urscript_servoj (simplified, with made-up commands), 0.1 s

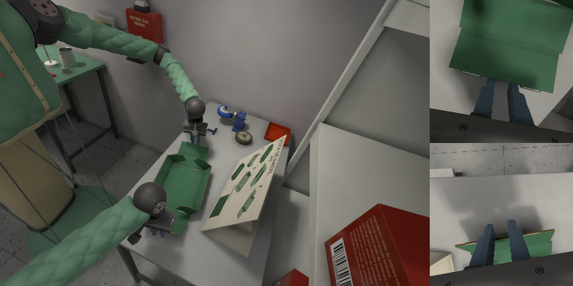R joints 52 43 -69 111 -122 92 -30, 699 -170 59, 7 -2 -100, -100 -2 -7, 20. L joints 50 56 -66 113 61 -87 -34, 684 298 59, 7 2 -100, -100 -5 -7, 20. Torso joints 757. Base. Camera 853 -424 774, -7 72 -69, 96 23 14
right: servoj([0.9088, 0.7590, -1.2005, 1.9339, -2.1249, 1.6031, -0.5237])
right: rq_move(209)
left: servoj([0.8643, 0.9725, -1.1575, 1.9726, 1.0717, -1.5153, -0.5969])
left: rq_move(210)
set_torso([0.757])
set_base([0.000, 0.000, 0.0000])

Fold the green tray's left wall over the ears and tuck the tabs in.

right: servoj([0.9400, 0.7268, -1.1815, 1.9191, -2.0335, 1.6623, -0.5243])
left: servoj([0.9064, 0.9439, -1.1494, 1.9652, 1.1598, -1.5773, -0.5999])
